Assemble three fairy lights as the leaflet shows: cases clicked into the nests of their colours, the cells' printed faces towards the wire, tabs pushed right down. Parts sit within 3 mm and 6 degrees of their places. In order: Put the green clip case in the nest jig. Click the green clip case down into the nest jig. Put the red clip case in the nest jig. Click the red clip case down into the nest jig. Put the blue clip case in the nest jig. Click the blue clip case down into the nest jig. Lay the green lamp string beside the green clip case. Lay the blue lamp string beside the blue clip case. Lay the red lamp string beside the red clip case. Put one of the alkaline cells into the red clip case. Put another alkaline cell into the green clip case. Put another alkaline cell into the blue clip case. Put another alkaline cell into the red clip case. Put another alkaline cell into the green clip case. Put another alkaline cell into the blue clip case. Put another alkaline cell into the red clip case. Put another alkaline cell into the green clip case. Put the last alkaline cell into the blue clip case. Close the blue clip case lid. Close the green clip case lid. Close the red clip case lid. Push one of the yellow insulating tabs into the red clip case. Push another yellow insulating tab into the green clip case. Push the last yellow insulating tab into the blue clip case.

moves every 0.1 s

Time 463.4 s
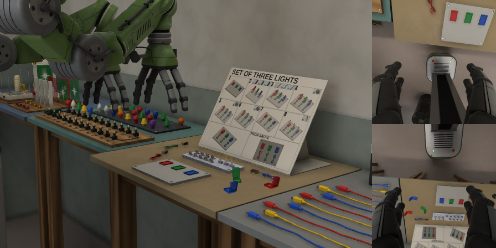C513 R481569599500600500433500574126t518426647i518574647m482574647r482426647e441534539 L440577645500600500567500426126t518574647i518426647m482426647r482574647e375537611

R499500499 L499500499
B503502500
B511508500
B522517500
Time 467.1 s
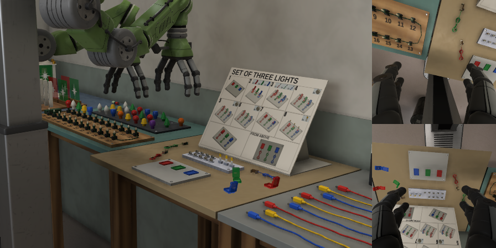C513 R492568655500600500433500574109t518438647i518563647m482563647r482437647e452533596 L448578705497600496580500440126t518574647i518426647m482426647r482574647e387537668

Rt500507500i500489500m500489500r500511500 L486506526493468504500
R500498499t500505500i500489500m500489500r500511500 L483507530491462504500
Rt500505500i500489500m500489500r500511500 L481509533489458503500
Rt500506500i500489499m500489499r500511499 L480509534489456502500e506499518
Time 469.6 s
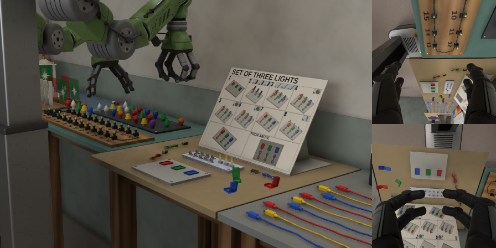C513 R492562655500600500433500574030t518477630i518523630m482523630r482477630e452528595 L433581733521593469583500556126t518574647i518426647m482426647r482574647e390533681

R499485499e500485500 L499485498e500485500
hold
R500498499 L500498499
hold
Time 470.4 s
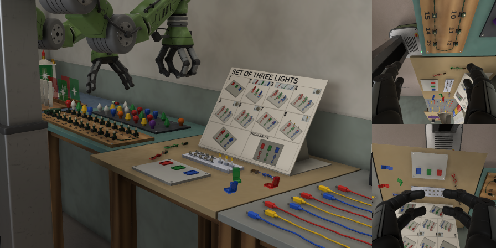C513 R492561654500600500431500573030t518477630i518523630m482523630r482477630e452525595 L433578732520593469583501556126t518574647i518426647m482426647r482574647e390530681

R512516487499492501500
R518522483498489501500
R524530477498486502500
R528534473497483502500
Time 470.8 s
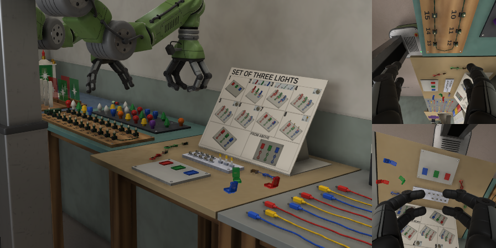C513 R502573645496600496418499557030t518477630i518523630m482523630r482477630e452530595 L433578732520593469583501556126t518574647i518426647m482426647r482574647e390530681

R530538471497482502500
R530539470496481501500
R530540470496481501500
R523530477497485500500
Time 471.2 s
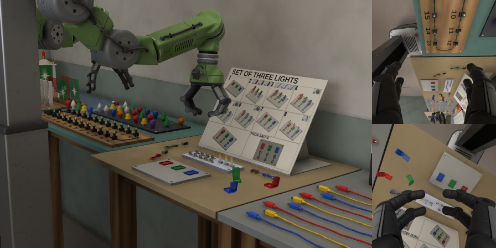C513 R513587635495599490407499537030t518477630i518523630m482523630r482477630e453534596 L433578732521593469583501556126t518574647i518426647m482426647r482574647e390530681

R511514488
R502502496499498499500
R499499499
hold
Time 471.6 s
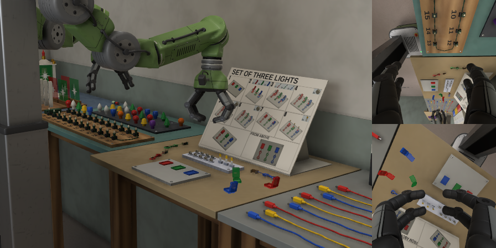C513 R514589633496599489406500534030t518477630i518523630m482523630r482477630e454535596 L433578732520593469583501556126t518574647i518426647m482426647r482574647e390530681

hold
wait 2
R500499500
hold
hold
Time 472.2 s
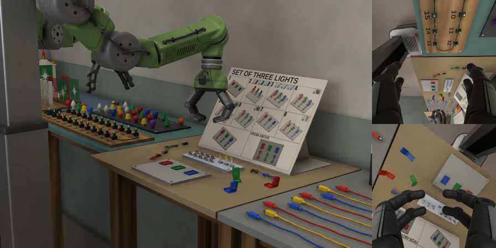C513 R515589633496599489406500534030t518477630i518523630m482523630r482477630e454535596 L433578732520593469583501556126t518574647i518426647m482426647r482574647e390530681

hold
R503506499500499500500
R507513500499498501500
R512521499497496501500
R517527496496493501500
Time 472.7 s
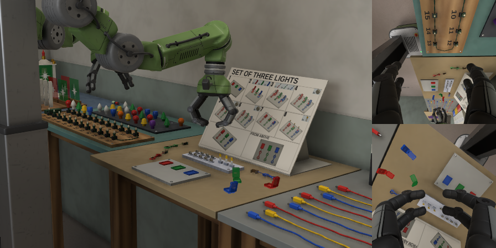C513 R517594633495599487405500531030t518477630i518523630m482523630r482477630e457537598 L433578732521593469583501556126t518574647i518426647m482426647r482574647e390530681

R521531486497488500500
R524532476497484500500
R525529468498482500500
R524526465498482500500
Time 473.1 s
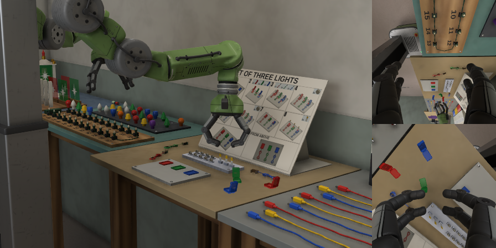C513 R527607625497598482401499511030t518477630i518523630m482523630r482477630e461540599 L433578732520593469583501556126t518574647i518426647m482426647r482574647e390530681

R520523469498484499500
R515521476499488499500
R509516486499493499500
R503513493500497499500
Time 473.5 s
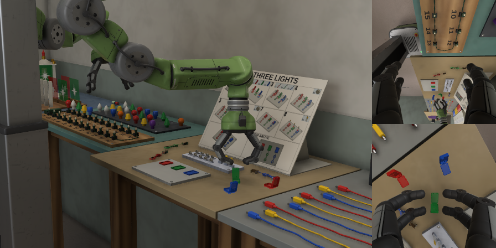C513 R534616615500598480400499493030t518477630i518523630m482523630r482477630e463543599 L433578732520593469583501556126t518574647i518426647m482426647r482574647e390530681

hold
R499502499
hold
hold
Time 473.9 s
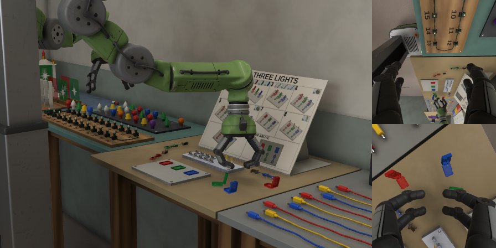C513 R534618615501598480400500493030t518477630i518523630m482523630r482477630e463543599 L433578732520593469583501556126t518574647i518426647m482426647r482574647e390530681

hold
R498494499500501500500e500496500
R497489499500504500500e499494500
R494489498500512500500e499496500
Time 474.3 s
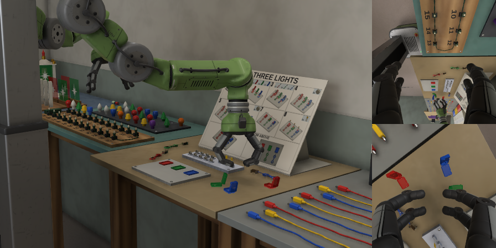C513 R534615615501598480400500495030t518477630i518523630m482523630r482477630e463542598 L433578732520593469583501556126t518574647i518426647m482426647r482574647e390529681

R490494497499520500500e499500499
R487498496499529500500e499501499
R484499496500535500500e498501498
R482500495500540500500e496502497
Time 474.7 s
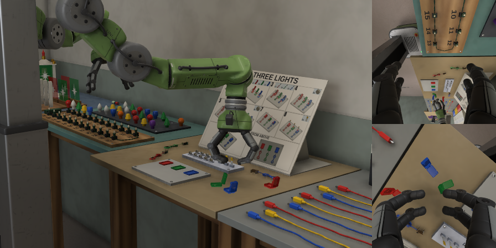C513 R528614613492598481408500539030t518477630i518523630m482523630r482477630e461542597 L433578732520593469583501556126t518574647i518426647m482426647r482574647e390529681

R480500494500542500500e494503496
R480499494500543500500e492503495
R480499494500543500500
R481500494500540501500
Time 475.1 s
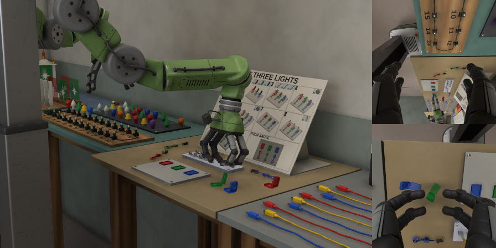C513 R521614612484598488441501581030t518477630i518523630m482523630r482477630e458543596 L433578732520593469583501556126t518574647i518426647m482426647r482574647e390530681

R482501495500537501500
R486502496500530500500
R489504496500524500500
R493507497500514500500
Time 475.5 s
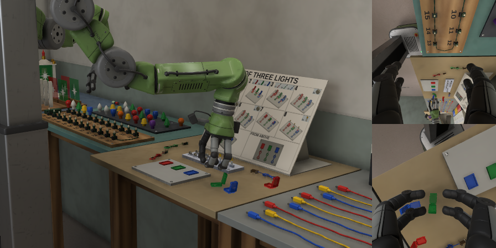C513 R514615610480598496482500598030t518477630i518523630m482523630r482477630e453545594 L433578732520593469583501556126t518574647i518426647m482426647r482574647e390530681

R497509499500506500500
R499506500
hold
hold
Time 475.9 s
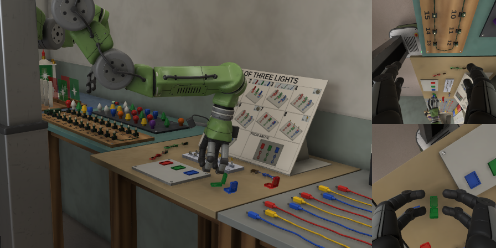C513 R514618610479598497487500599030t518477630i518523630m482523630r482477630e452546594 L433578732520593469583501556126t518574647i518426647m482426647r482574647e390530681

hold
R500504499
R500510499500501500500
R500516499
R501518498
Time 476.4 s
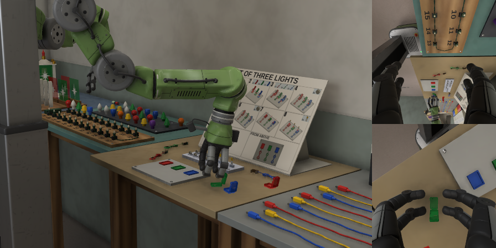C513 R514621610479598497488500599030t518477630i518523630m482523630r482477630e453547594 L433578732520593469583501556126t518574647i518426647m482426647r482574647e390530681

R500516498
R500512499
R498509500
R499506500
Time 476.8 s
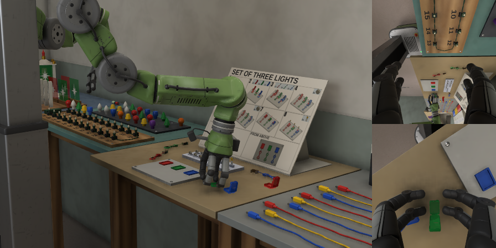C513 R514627610479598497488500599030t518477630i518523630m482523630r482477630e454549594 L433578732520593469583501556126t518574647i518426647m482426647r482574647e390530681

R499504499
R500504499
Rm500500501r500500501
hold
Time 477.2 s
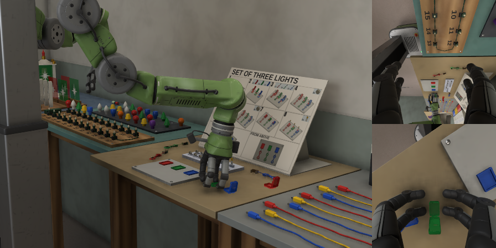C513 R514628610480598497488500599030t518477630i518523630m482523629r482477629e454549594 L433578732521593469583501556126t518574647i518426647m482426647r482574647e390530681

hold
R499501499m500500502
R499498499r500500502
R499497499m500500502
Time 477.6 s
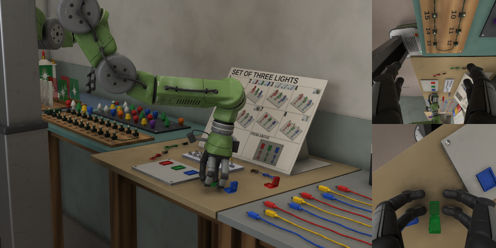C513 R514627610480598497488500599030t518477630i518523630m482523631r482477631e454549594 L433578732520593469583501556126t518574647i518426647m482426647r482574647e390530681

R499496499r500499501
hold
Rm500500499r500500499
hold
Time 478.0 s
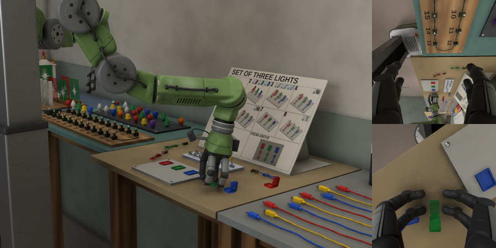C513 R514627610480598497488500599030t518477630i518523630m482523631r482477631e454549594 L433578732520593469583501556126t518574647i518426647m482426647r482574647e390530681

hold
Rt500502500i500498500m500497500r500503500
Rt500505500i500495500m500495500r500505500
Rm500495500
Ri500495500m500495500r500505500
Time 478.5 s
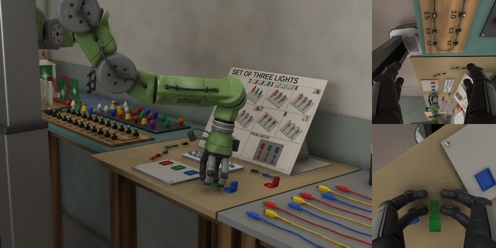C513 R514627610479598497488500599020t518482630i518518630m482518631r482482630e454549594 L433578732520593469583501556126t518574647i518426647m482426647r482574647e390530681

Rt500502500i500495500m500495500r500505500
Rt500502500i500495500m500495500r500505500
Rt500503500i500495500m500495500r500505500
Rt500503500i500495500m500500499r500499500
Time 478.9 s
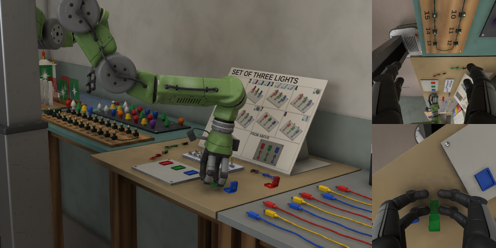C513 R514626610480598497488500599011t518485630i518513630m482515631r482485631e454549594 L433578732520593469583501556126t518574647i518426647m482426647r482574647e390530681

Rt500504500i500495500m500500499r500500499
Rt500504500i500495500
Rt500504500i500495500
Rt500504500i500495500
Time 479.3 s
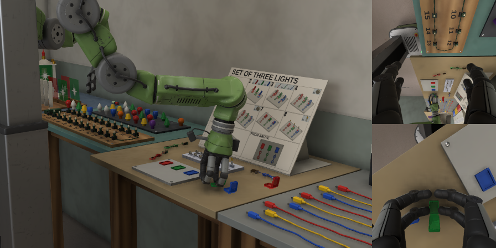C513 R514627610479598497488500599002t518490630i518507630m482515630r482484630e454549594 L433578732520593469583501556126t518574647i518426647m482426647r482574647e390530681

Rt500503500i500496500
Rt500503500
Rt500504500
Rt500504500
Rt500500499i500498499m500499500r500501500
Rt500500498i500496497m500497499r500503499
hold
Rt500502499i500496498m500496499r500504499
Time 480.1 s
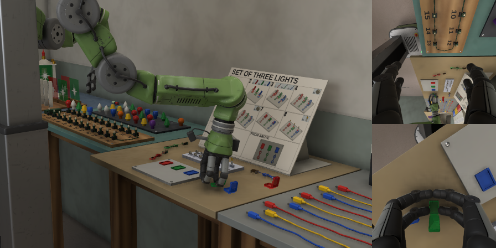C513 R514627610479598497488500599000t518492630i518505630m482515630r482484630e454549594 L433578732520593469583501556126t518574647i518426647m482426647r482574647e390530681

R499499499
R499493500
R499486500
R499477501i500496498
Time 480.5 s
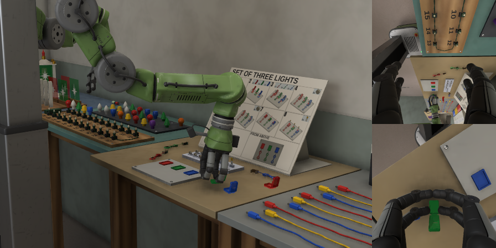C513 R514623610480598497488500599000t518492631i518505631m482515631r482485631e453548594 L433578732520593469583501556126t518574647i518426647m482426647r482574647e390530681

R496472503500498500500
R490476511500494500500
R483484521500490500500
R476492530500486501500t500501499i500497498
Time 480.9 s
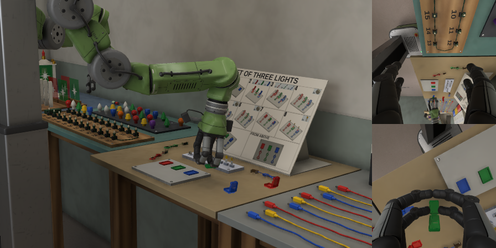C513 R509614616480598495478501598000t518492631i518505630m482515631r482485631e450546593 L433578732520593469583501556126t518574647i518426647m482426647r482574647e390530681

R471497536501483501500
R468499540501481501500
R466500542501481500500
R469500540501482500500
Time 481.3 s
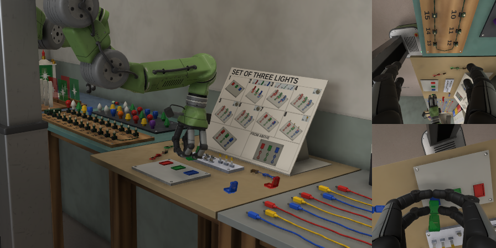C513 R496614633482598490453501588000t518492630i518504630m482515631r482485631e447546591 L433578732520593469583501556126t518574647i518426647m482426647r482574647e390530681

R473502534501484501500
R480509525501488501500e506501504
R485516517501492501500e504502504
R492517508
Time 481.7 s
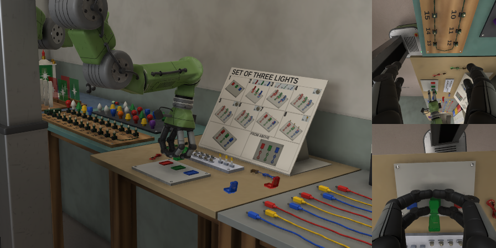C513 R489618642483598487440500580000t518492630i518504630m482515631r482485631e449546592 L433578732520593469583501556126t518574647i518426647m482426647r482574647e390529681

R497514503501499500500t500501499
R499508499
R500502499
hold
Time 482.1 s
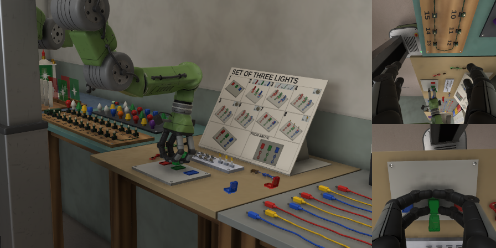C513 R489621643483598488440500580000t518491630i518504630m482515631r482485631e450547593 L433578732520593469583501556126t518574647i518426647m482426647r482574647e390530681

hold
R500503499
R501506499
R501507499499501500500
R500505499
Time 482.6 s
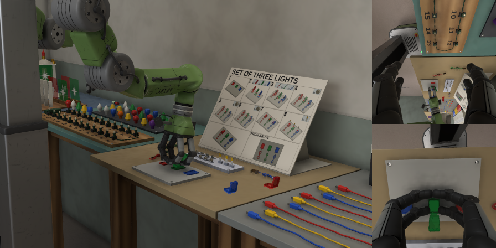C513 R489623643483598487440501580000t518491630i518504630m482515631r482485631e450548593 L433578732520593469583501556126t518574647i518426647m482426647r482574647e390530681

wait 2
Ri500498498
hold
Ri500498499
Rt500498500i500502500m500498499r500502499
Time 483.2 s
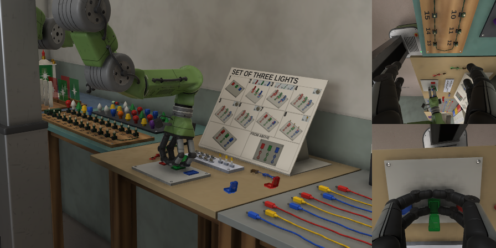C513 R489624643483598487440501580000t518491630i518505630m482515631r482485631e450548593 L433578732520593469583501556126t518574647i518426647m482426647r482574647e390530681

Rt500492500i500510500m500502499r500499499
Rt500489501i500515501m500504500r500497500
Rm500504500r500496500
Rt500496500
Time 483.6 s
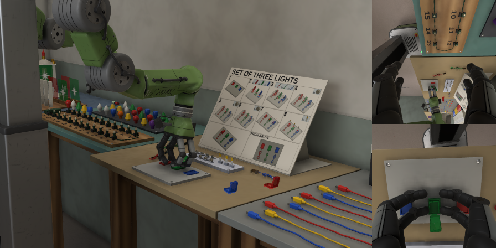C513 R489624643483598487440501580022t518481631i518518631m482518631r482482631e450548593 L433578732520593469583501556126t518574647i518426647m482426647r482574647e390530681

hold
Rt500501500i500500499
R500500499501500499500
R499498499502500498500
R499497498503499497500
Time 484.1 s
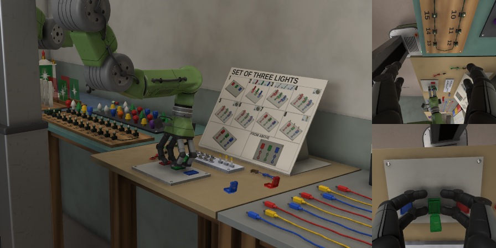C513 R489623643485598488440500580022t518481631i518519630m482519631r482481631e449548591 L433578732520593469583501556126t518574647i518426647m482426647r482574647e390530681

R498496498503499496500
R498497498503500497500
R499498498502500498500
hold
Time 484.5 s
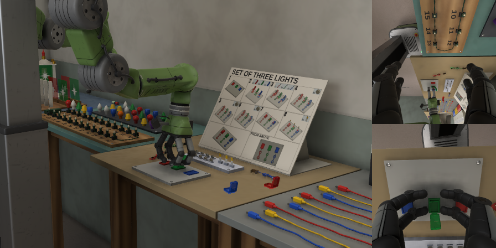C513 R489623642489599492440500580022t518481631i518519630m482519631r482481631e447548589 L433578732520593469583501556126t518574647i518426647m482426647r482574647e390530681

hold
hold
Rt500505500i500496501m500495500r500505500
hold
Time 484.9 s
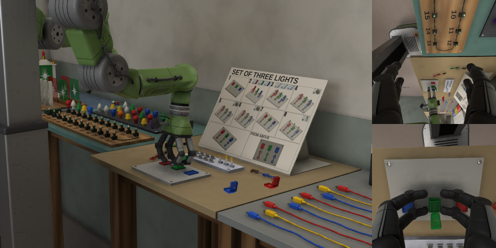C513 R489623642489599492440500580020t518483631i518518630m482518631r482482631e447548589 L433578732520593469583501556126t518574647i518426647m482426647r482574647e390530681

Rt500504500i500495500m500495500r500505500
Rt500503500i500495500m500495500r500505500
Rt500503500i500495500m500495500r500505500
Rt500503500i500495500m500495500r500505500
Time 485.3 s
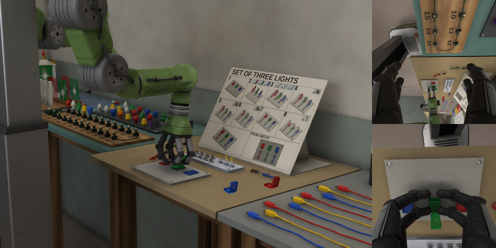C513 R489623642489599492440500580008t518488631i518512631m482512631r482488631e447548589 L433578732520593469583501556126t518574647i518426647m482426647r482574647e390530681

Rt500504500i500495500m500495500r500505500
Rt500504500i500495500m500495500r500505500
Rt500504500i500495500m500495500r500505500
Rt500504500
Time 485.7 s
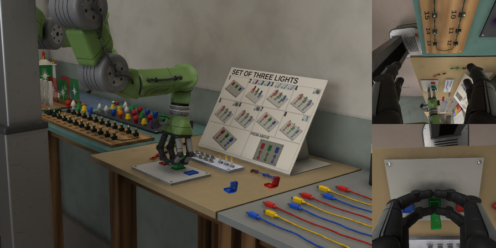C513 R489623642489599492440500580000t518492631i518507631m482507631r482493631e447548589 L433578732520593469583501556126t518574647i518426647m482426647r482574647e390530681

R499502499t500501499i500497498m500496498r500504498
R500506500t500502498i500495497m500495497r500505497
R500508500t500502498
R500509500
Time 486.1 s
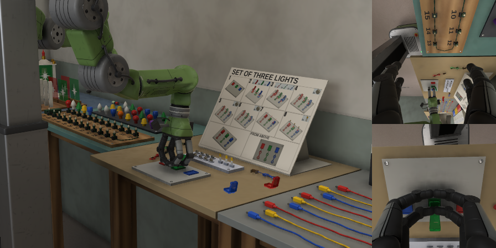C513 R489624642489599492440500580000t518493631i518505631m482506630r482494630e447548589 L433578732520593469583501556126t518574647i518426647m482426647r482574647e390530681

R500511499
R500514498
R500517498m500497500r500504500
R500518498r500503501
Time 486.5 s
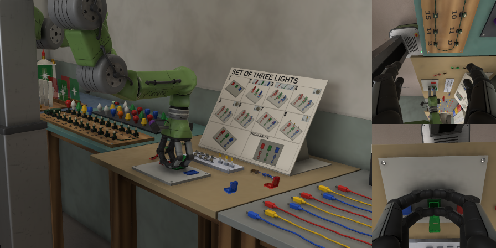C513 R489625643491599494440500580000t518493631i518505631m482505627r482493627e447549589 L432578732521593469583500556126t518574647i518426647m482426647r482574647e390530681

R500519498i500497498m500498502
hold
Rr500503503
Rm500499503
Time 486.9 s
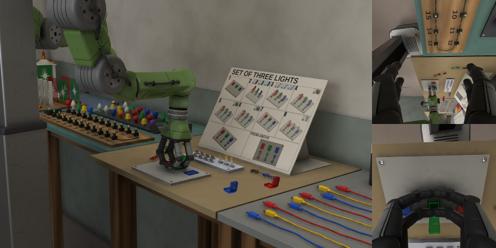C513 R489626643492600494440500580000t518493631i518505631m482505626r482493625e447549589 L432578732521593469583500556126t518574647i518426647m482426647r482574647e390530681

hold
R500513498t500500499i500499499m500501504r500501505
R500507498t500493500i500507500m500509506r500493506
R500497498t500486500i500515500m500518506r500484506
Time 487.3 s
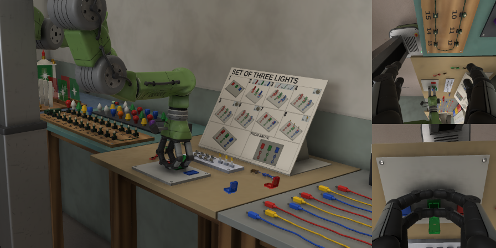C513 R489625643491599494440500580004t518489631i518509630m482506626r482493625e447549589 L432578732521593469583500556126t518574647i518426647m482426647r482574647e390530681

R500485499t500485501i500517500m500520505r500481505
R502475499498501502500m500522505r500478505
R503470497499503501500t500496500m500512502r500489502
R509477493499509501500i500502500m500503500r500498500
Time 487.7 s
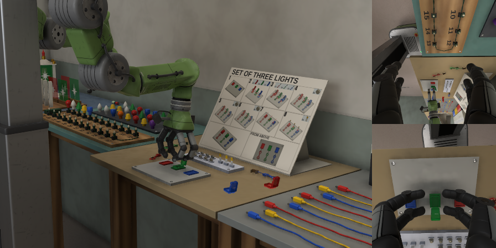C513 R490616642489599492442500582031t518476631i518523630m482527631r482473631e447546589 L433578732520593469583501556126t518574647i518426647m482426647r482574647e390529681

R519488489500515501500m500498500r500502500
R530496485500522501500
R539500482499529501500m500498500r500502500
R546500479499535501500t500501500
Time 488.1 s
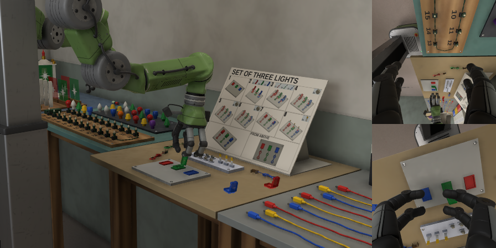C513 R501614637485599496468499595031t518476631i518523630m482525631r482475630e449547593 L433578732521593469583501556126t518574647i518426647m482426647r482574647e390530681

R551500476499538501500m500499500r500501500
R552499474499540501500m500498500r500501500
R553499473499541501500r500501500
R552499473500541501500m500499500
